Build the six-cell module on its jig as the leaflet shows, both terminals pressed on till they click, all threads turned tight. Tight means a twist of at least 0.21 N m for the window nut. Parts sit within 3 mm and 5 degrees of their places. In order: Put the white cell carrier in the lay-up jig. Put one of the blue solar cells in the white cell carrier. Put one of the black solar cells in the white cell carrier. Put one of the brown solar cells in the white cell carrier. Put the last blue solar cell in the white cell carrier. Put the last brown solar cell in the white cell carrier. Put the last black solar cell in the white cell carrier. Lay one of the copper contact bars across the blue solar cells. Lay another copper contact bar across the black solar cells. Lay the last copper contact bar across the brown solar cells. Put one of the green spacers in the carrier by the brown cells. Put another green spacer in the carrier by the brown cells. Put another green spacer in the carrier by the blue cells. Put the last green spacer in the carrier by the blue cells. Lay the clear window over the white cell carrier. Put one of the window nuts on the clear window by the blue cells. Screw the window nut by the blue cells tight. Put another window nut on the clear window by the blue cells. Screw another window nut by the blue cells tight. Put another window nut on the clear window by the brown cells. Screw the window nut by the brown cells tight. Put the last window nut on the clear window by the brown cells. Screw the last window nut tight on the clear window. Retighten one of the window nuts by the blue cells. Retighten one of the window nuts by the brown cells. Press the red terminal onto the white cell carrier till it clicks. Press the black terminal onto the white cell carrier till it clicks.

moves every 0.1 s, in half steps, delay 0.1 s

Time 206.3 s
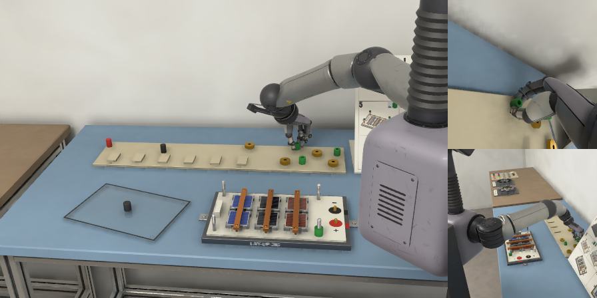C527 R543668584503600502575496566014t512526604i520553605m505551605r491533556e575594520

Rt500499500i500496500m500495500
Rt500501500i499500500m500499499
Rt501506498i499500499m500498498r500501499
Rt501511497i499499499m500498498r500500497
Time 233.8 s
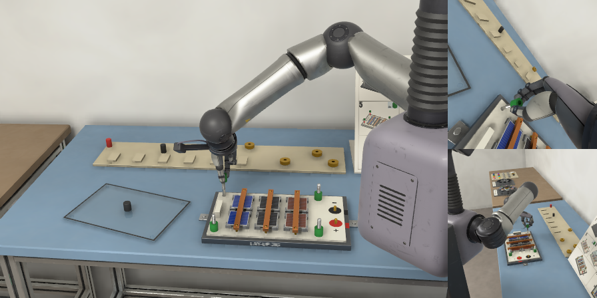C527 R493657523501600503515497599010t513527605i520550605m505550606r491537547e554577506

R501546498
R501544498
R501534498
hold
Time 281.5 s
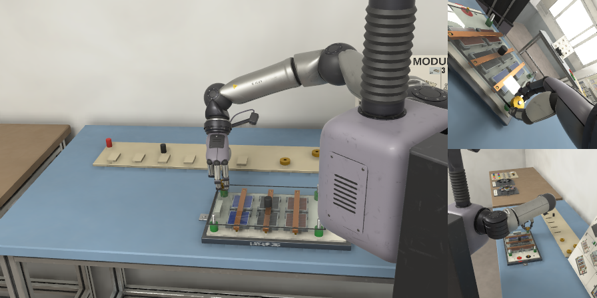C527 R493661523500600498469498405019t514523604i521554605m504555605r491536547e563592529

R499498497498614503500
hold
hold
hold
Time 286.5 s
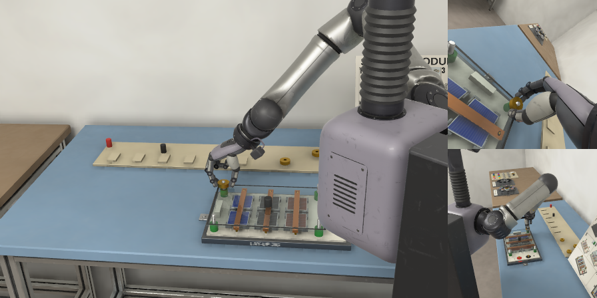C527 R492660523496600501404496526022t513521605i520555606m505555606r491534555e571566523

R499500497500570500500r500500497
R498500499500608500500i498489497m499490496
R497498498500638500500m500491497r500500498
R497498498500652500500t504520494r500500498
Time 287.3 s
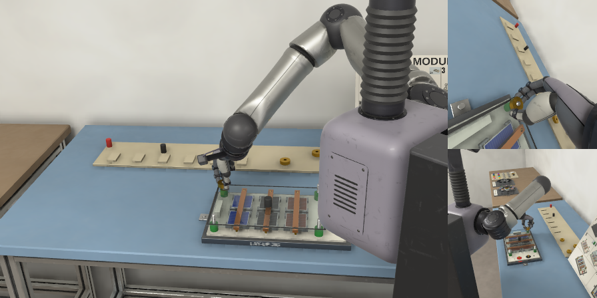C527 R493660523499600502492497600019t511522604i520554605m505553604r491534550e550574520

R497500498501660498500
R497500498501660498500
R497498498501660498500t506522493r500501499
R498500499501660498500
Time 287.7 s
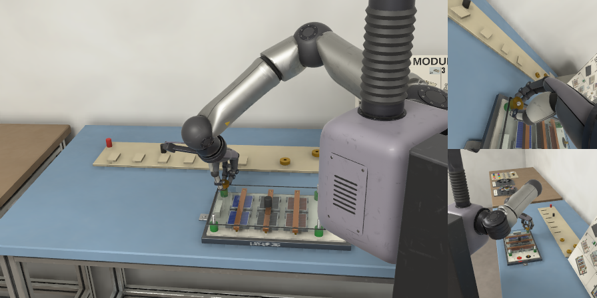C527 R493660523502600502570497571019t510522604i520554605m505554604r491535548e539582515

R498500499500660500500e463556484
R498500499500660500500
R498498499500660500500
R500500500500662500500
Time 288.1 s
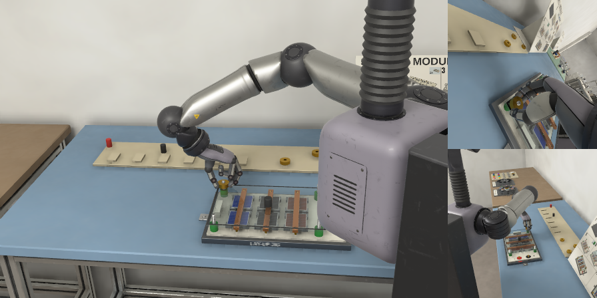C527 R493660523504600500600496494019t511523604i520555605m505554605r491535548e535591514

R499500502500662500500t506521493i498488496r500501499
R502500501500660500500
R502498501500660500500
R502500501500660500500e617494566
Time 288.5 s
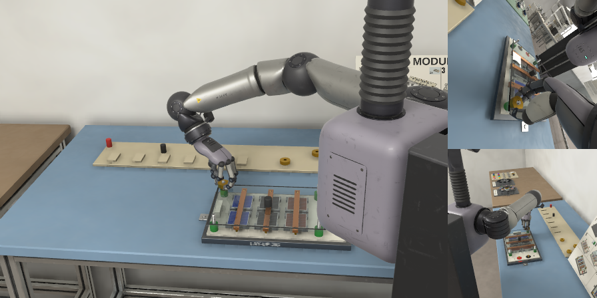C527 R492660523502600498560497420019t512523604i520555605m505554604r491536547e543594520

R502500501498662499500e638492564
R502498501499662502500e650492558
R503498499499662502500
R501498498499654502500
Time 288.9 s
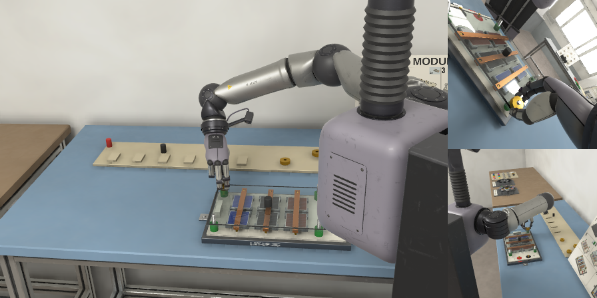C527 R492661523500600497479498402019t512523604i520555605m505554604r491536547e564592529

R501498498498614503500
hold
hold
hold
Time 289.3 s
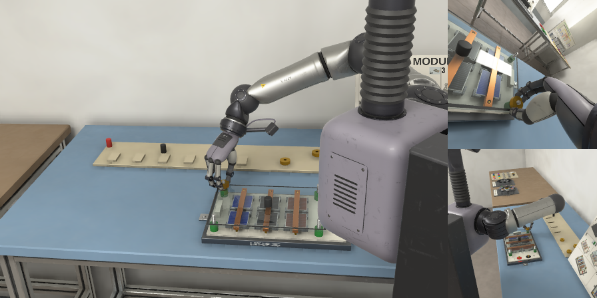C527 R492660523498600497428496430019t512523604i520555605m505554604r491536547e575589531

Rt506518494i498489496m500494498
Rt506515496i498490497m500496499
Rt504511497i498492498m500497499
R501498496500492500500t501504499i499497499m500499499
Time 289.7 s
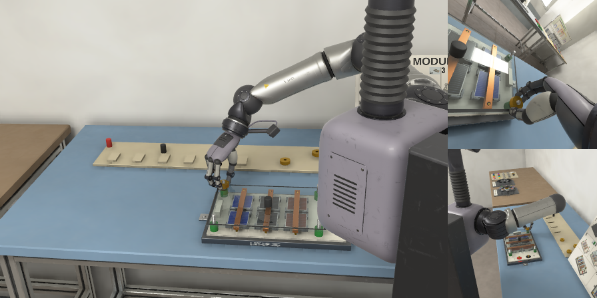C527 R492660523497600497427496432020t513523604i520556605m505554605r491536547e576588531

R501498496500482500500t499499500i501500500m500501500
R501498496500460500500t499498500i500501500m500502500
R499500497500434500500t499497500i500503500m500503500
R499500497503400499500t500496500i500504500m500504500
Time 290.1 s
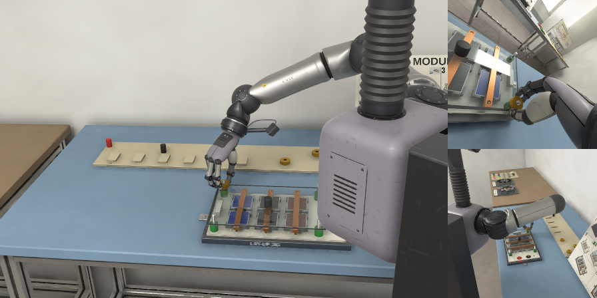C527 R493660523498600497436496424024t512521604i520558606m505557605r491536547e572590531

R498500499502372501500i500504500m500504500r500499504
R497498498500352500500r500498505
R498498496500344500500r500498506
R498496496500340500500m501500500r500499504
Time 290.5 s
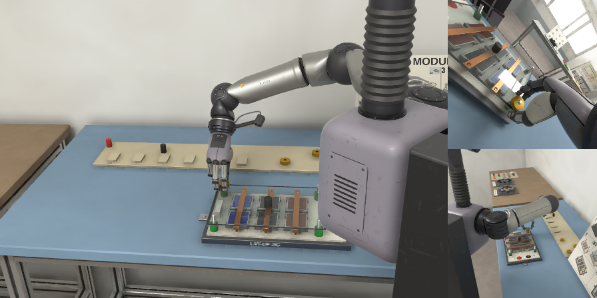C527 R493661523499600497497497400032t512517604i520562606m505561605r491535551e554595526

R499496494500340500500m501500500r500499503
R499496494501340498500i500499500r500500502
R499496494501340498500e427478447
R499496497502340497500r500500501
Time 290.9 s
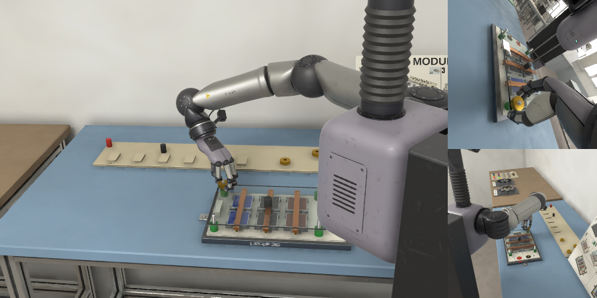C527 R493661523501600497574497432032t512517604i520561606m506561605r491534555e539596517

R499498497504338498500
R501498498503338499500
R501498498501338498500e508434496
R501498498501340498500
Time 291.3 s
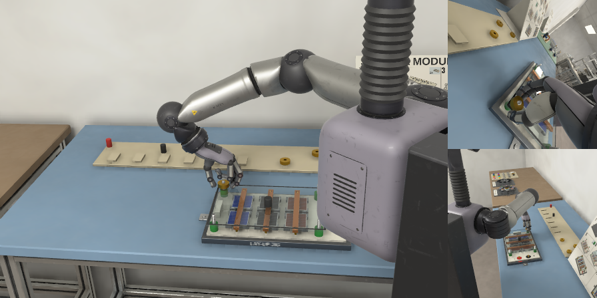C527 R492661523503600500599497512032t512517604i520561606m506561605r491534555e536588514

R501498498501340498500
R501498498500340500500
R502498497500340500500
R503498495500340500500
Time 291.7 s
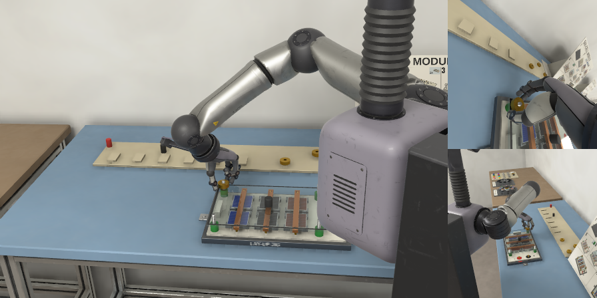C527 R492660523501600503555497584032t513517604i520561606m506561605r491534555e543577516

R502498494501340498500t499501500
R502498494501340498500
R502498494500340500500e614474535
R502498494500340500500
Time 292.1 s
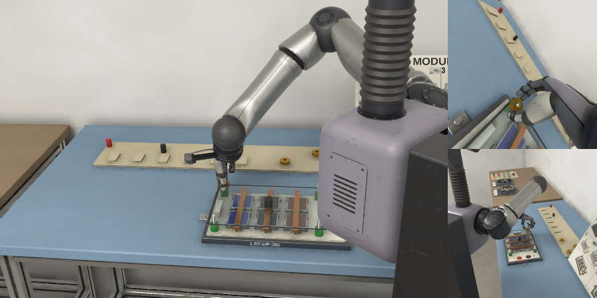C527 R492660523499600503472497596031t513517604i520561606m506561605r491534555e557570521

R502498497500348500500
R504498498502388501500
R501498498502434501500
hold
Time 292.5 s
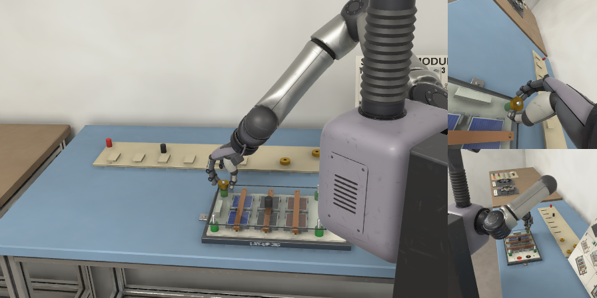C527 R493660523497600502414497551031t512518604i520561606m506561605r491534555e570568524

hold
hold
hold
Rt500504500i500495500m500496500
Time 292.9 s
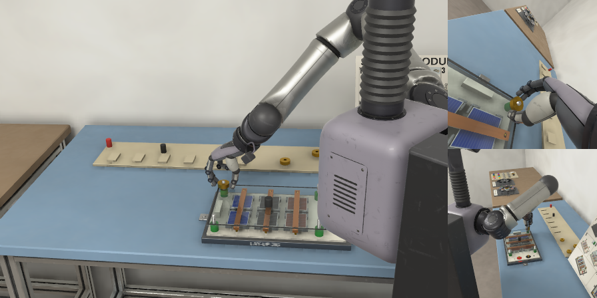C527 R493660523497600502411496545031t512518604i520561606m506561605r491534555e570568524

Rt500505500i500494500m500495500
R498500499498502499500t500505500i500494500
Rt500499500i500494500m500495500
R498498499500504500500t500499500i499498500m500495500e507504505
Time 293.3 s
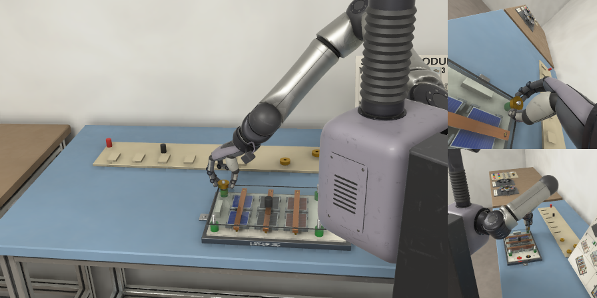C527 R493660523497600501411497545023t512520605i521555606m506556605r491534555e570568524

R499498497500506500500t500503499i499497499m499500500
R501500498500516500500t501512497i499495498m500498498r500500499
R501500498500530500500t502520495i499491497m500494497r500500497
R498498499500568500500t502523493i498488496m500491496
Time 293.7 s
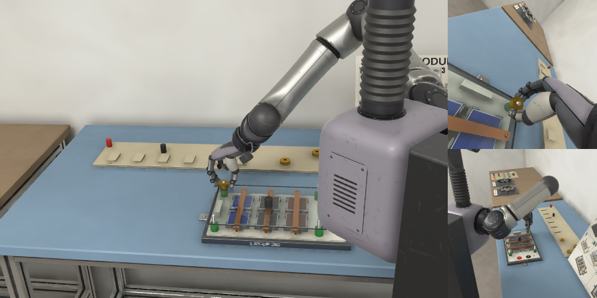C527 R493660523497600501414497551021t512522604i520554606m506555605r491534554e570569524

R498498499500608500500t502521493
R497498501500638500500i498488496m499490496r500500498
R497498501503652499500r500500498e393522472
R500498500503656499500t503521493m499491497r500500498
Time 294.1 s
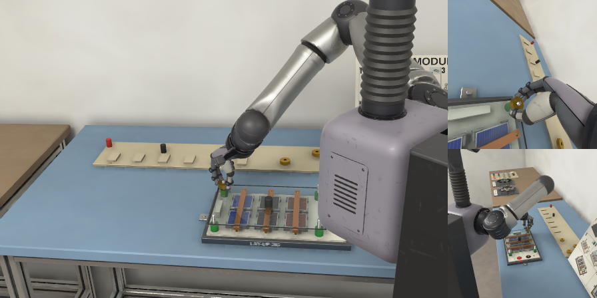C527 R492660523498600502461498592019t511522604i521553605m505554604r492534551e558570522

R501498498501656498500
R501498498501658498500t504522493i498491497m500492497r500501498
R501498498501658498500
R499498497501658498500
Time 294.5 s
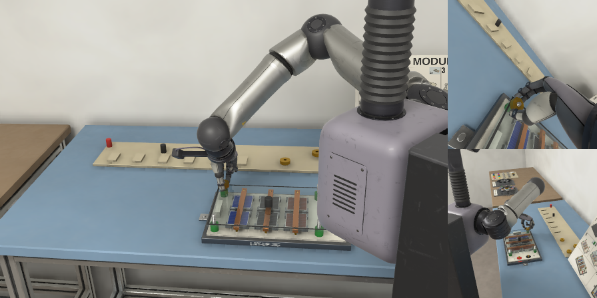C527 R492661523501600503543497590019t511521604i520552605m505554605r491534549e543577517

R499498497501658498500t504523493r500501498
R499498497500658500500
R499500497500658500500
R501500498500656500500
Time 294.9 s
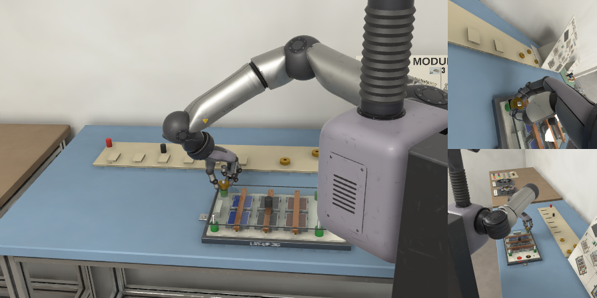C527 R493661523503600501596497527019t511522604i520553605m506555605r491535547e536587514

R501500498498656499500
R501498498498656499500
R501498498498656499500
R501498498500656500500
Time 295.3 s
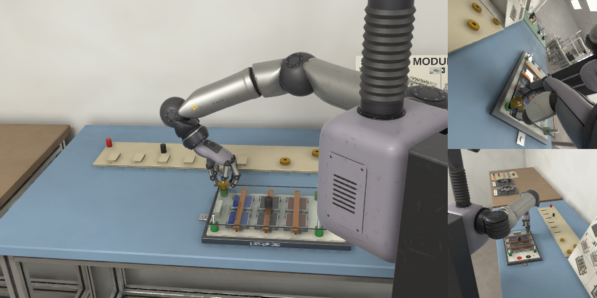C527 R493661523502600498584497446019t512523604i521554605m506555605r491535547e537595516

R501500498501658498500
R501498498499658497500t505521493i498488496m499490496r500501500
R501498498498656499500
R501498498498638499500t513521493e621486550
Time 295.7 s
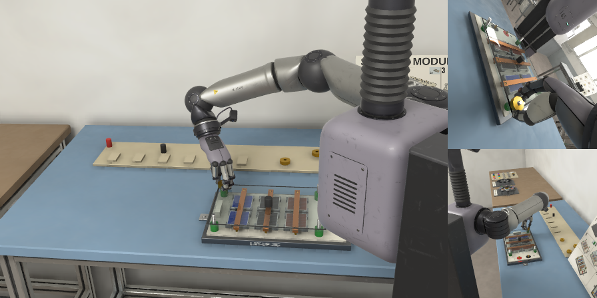C527 R492661522500600497516497401016t505525603i521553605m505554604r491536547e551594525

R504498501498618499500
R506498499497592501500e591496527
R504498498499570502500t513519494i497487496
R505498496500544500500
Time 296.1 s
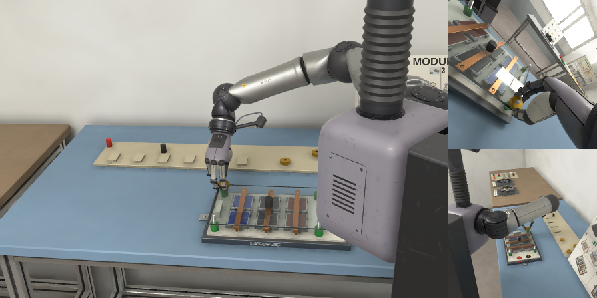C527 R492661523499600496460496408017t508524604i521554606m505553604r491536547e566593530

hold
Rt511520493i497485495
hold
hold
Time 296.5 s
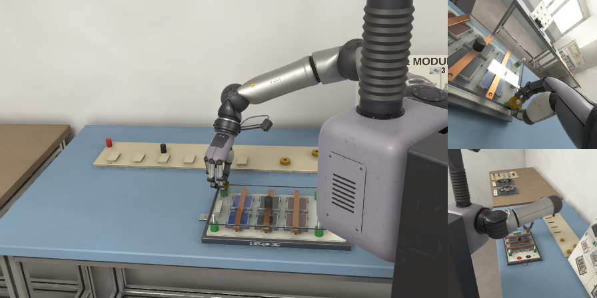C527 R492661523498600496451496413017t509524604i521555606m505553604r491536547e569592530

hold
R505498496502490501500t507510498i498492498m500496499
R505498496502480501500t501500500i500499500m500499500
R505498496502456501500t500499500i500501500m500501500
R505500496503432499500t500498500i500503500m500503500
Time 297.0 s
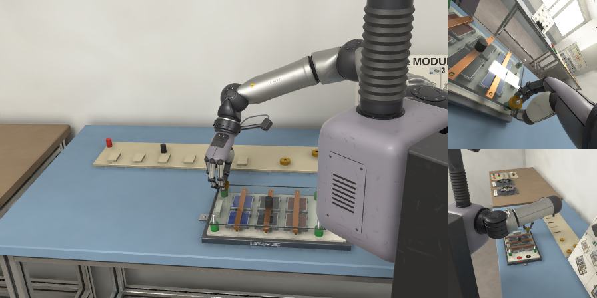C527 R492660523498600496458496410021t509522604i521556606m505555605r491536547e568593530

R502500497503406499500t500497500i500504500m500504500
R499500497501388498500t501494500i500506499m500506499r500499502
R499500497500376500500t502495500i499504499m500506499r500498505
R498498496500372500500t503497500m500504500r500498506
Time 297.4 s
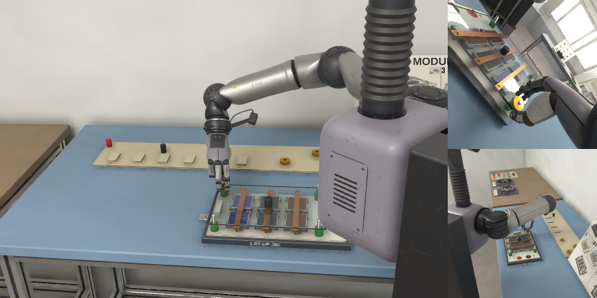C527 R493661523500600497510497401032t510517604i521562605m505561604r492535549e554596526

R498498496500370500500i499500500m500500501r500499505
R498498496501370498500t502500500
R498498496501370498500r500500502
R499498497501376498500
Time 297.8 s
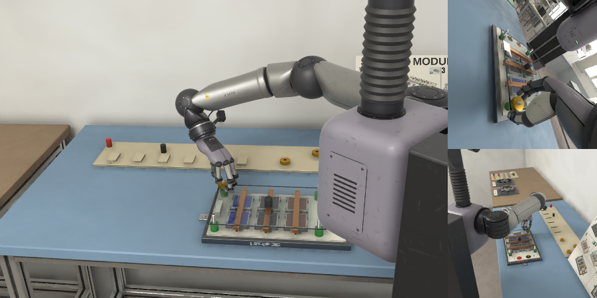C527 R493661523502600497572496430033t512517604i520562605m505562605r492534554e540597518

R499496497501408498500
hold
hold
hold
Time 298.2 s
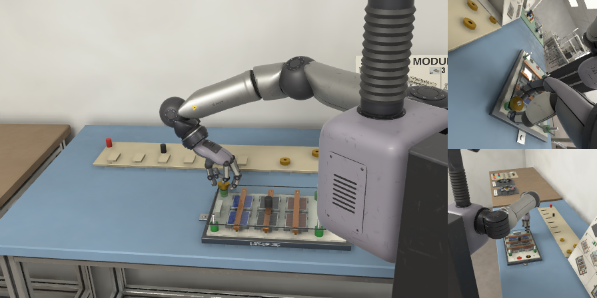C527 R493661523504600498593496464032t513517604i520562605m505561605r492534555e536595515

hold
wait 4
Rt500504500i500495500m500495500
hold
R501500496t500504500i500495500m500495500
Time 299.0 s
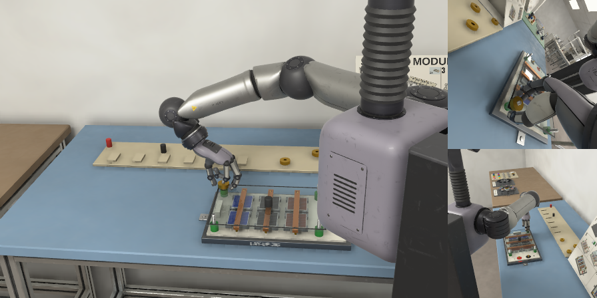C527 R492661523504600498593496464026t513519604i520558605m505558605r492534555e536595515

Rt500504500i500495500m500495500
Ri500495500m500495500
Rt500504499i499497499m500498499
Rt501517495i498492497m500493496r500500499
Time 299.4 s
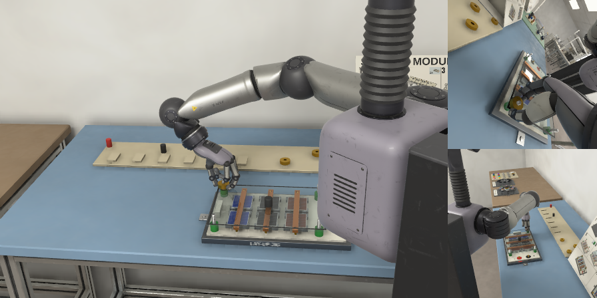C527 R493661523504600498593496464022t513521604i520555606m505555605r492534555e536595515

Rt503528489i498486495m500487494r500500497
Rt504531487i498484494m500486493
Rt504531487i498483494m499485493
Rr500500498
Rr500500498
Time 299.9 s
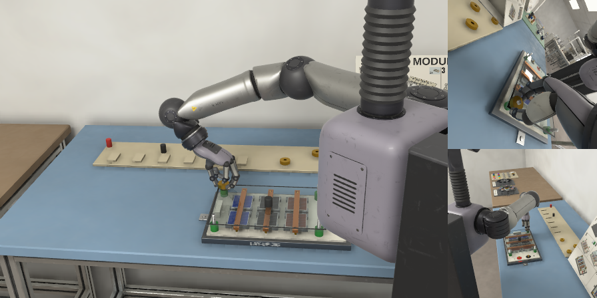C527 R492661522504600498593496464018t512523604i520555605m504553605r492534552e536595515

R501498498500502500500i497483494r500500498
R501498498500508500500
R501498498500512500500t505531486m501487494r500501498
R501498498500516500500
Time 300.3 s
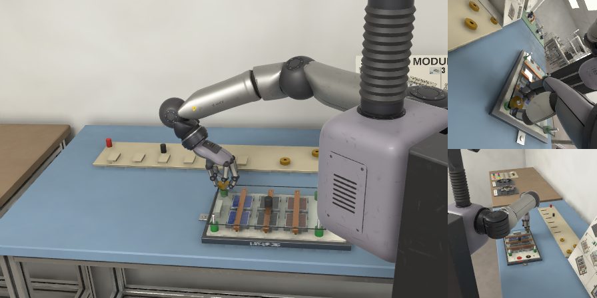C527 R492661523504600498592496461018t512523604i520554605m504553604r492534550e536596515

R501498498500516500500
R501498498500518500500r500501498
R501498498500518500500
R501498498502518501500
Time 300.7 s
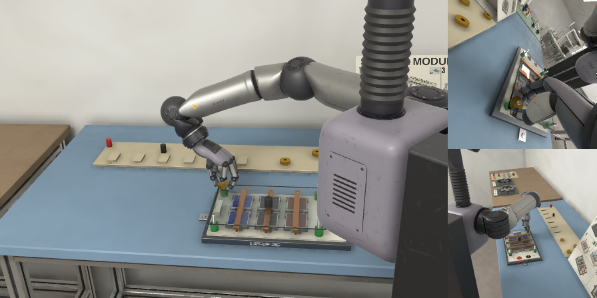C527 R493661523504600498588496453018t510523604i520554605m504553605r491536547e536596516

R501498498500518500500
R501498498500518500500
R501498498500518500500
R502498497500518500500
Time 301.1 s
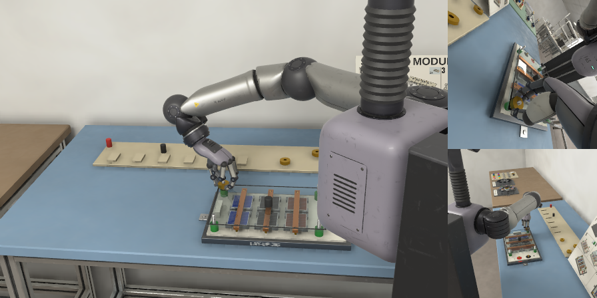C527 R493661523503600498584496445018t509523604i520554605m504554605r492536547e537597516

R502498497500518500500t509531486m500485493
R502498497500518500500
R501498498500518500500
R501498498502518501500
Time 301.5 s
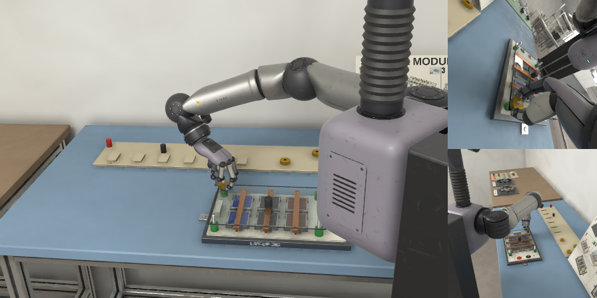C527 R493661523503600497577496437018t510523604i521554605m505553605r492536547e538597517

R501498498500518500500t510531486
R501498498500516500500
R501498498500514500500
hold
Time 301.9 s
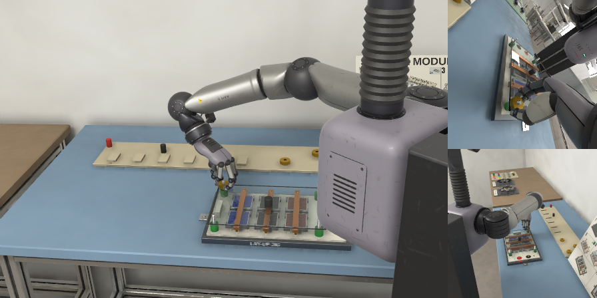C527 R493661523503600497572496431018t510523604i521554605m505553605r492536547e539597518

hold
Rt510532485i497483493
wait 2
R501498498500506500500
R501498498500512500500
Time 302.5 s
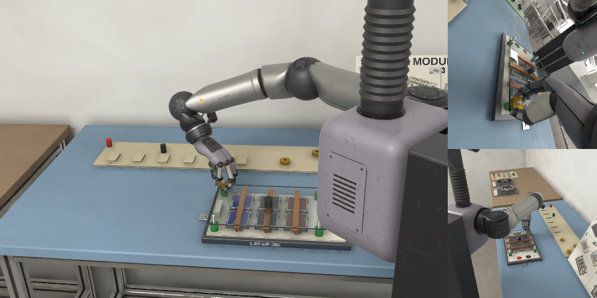C527 R492661523503600497571496430018t511523604i521553605m505553605r492536547e540597518

R501498498500516500500t511532485
R501498498500518500500
R501498498500518500500
R503498499500518500500
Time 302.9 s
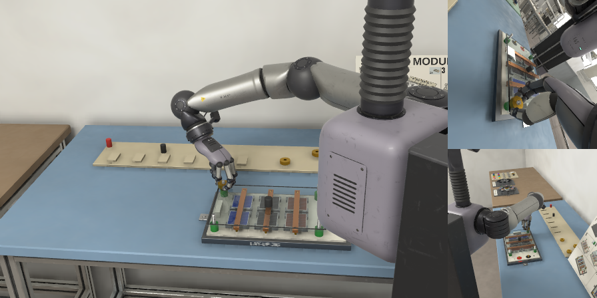C527 R492661522502600497565496424018t512523604i521554605m505553605r492536547e541597519

R503498499500518500500
R503498499500518500500
R504498498500518500500
R504498498501518498500t513532485i496482493
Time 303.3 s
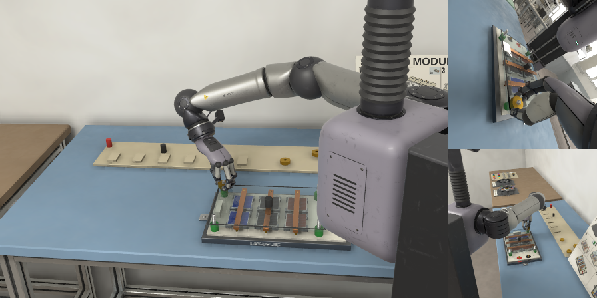C527 R492661523502600497558496418018t510523604i522553605m505554605r492536547e542597520

R501498498501518498500
R501498498501518498500
R503498499500514500500t515532484
hold
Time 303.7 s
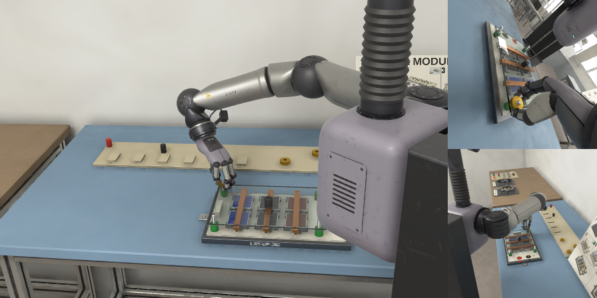C527 R492661522502600497551496414018t509523604i522553605m505553605r492536547e544597521

hold
Rt517533484i495482492
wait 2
R503498499501508498500
R503498499501514498500
R503498499501518498500t518533484i494481492
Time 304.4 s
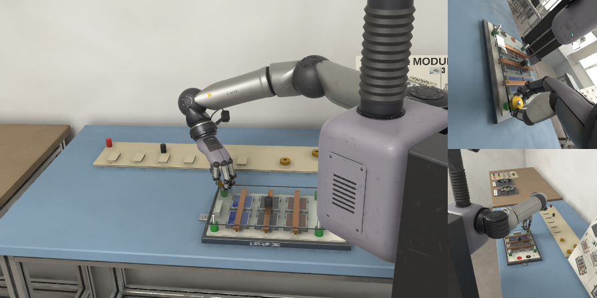C527 R492661522502600496549496413017t509523604i523552605m505553605r492536547e544597521

R503498499500520500500
R504498501500522500500
R504498501500522500500i493480491
Ri492479490m500490495
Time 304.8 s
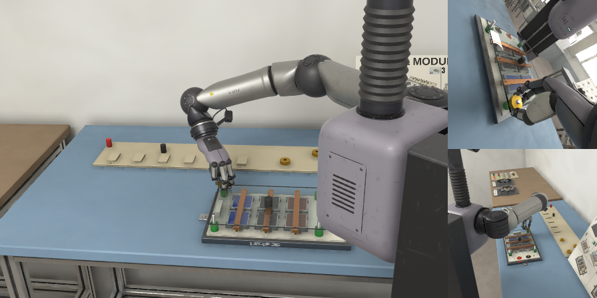C527 R492661522501600496540496408015t509524604i525553605m505550604r492536547e546597522

R507498500501510498500i490479489m500491496
hold
R509498501
Rt518533483i494478490
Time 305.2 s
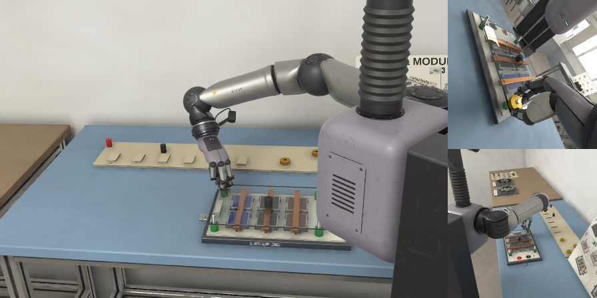C527 R492661522501600497536497407016t509523604i522554605m505549604r492536547e547597523

hold
Rm499493497
Ri497479491
Rt515529486i498483494m500497499
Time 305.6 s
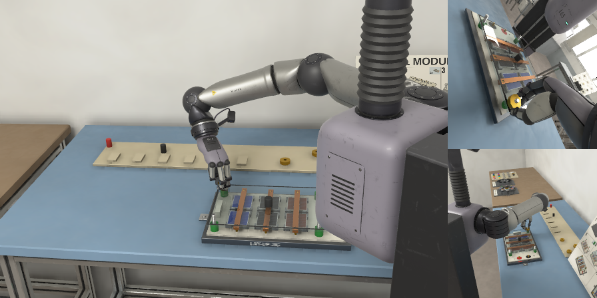C527 R491661522500600497535497407014t511524604i518555605m504547603r492536547e547597523

Rt512521492i500488496m501503501
Rt510515495i501491498m501505502
R513496502t506507498i501494499m500506502r500501498
Rt503500500i501498499m500505501r500501500
